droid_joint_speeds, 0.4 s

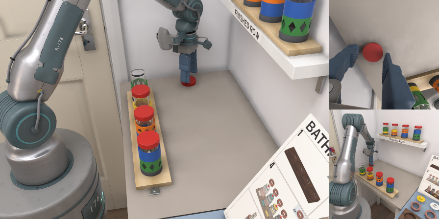R joints -51 33 94 -3 58 -113, 392 425 34, -3 -9 -100, -26 -96 10, 61. Torso joints 32. Camera 509 -570 639, -16 79 -59, 99 16 -5

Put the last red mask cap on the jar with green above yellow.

[0.00, 0.06, 0.02, 0.00, -0.09, 0.00, 0.32, 0.000]
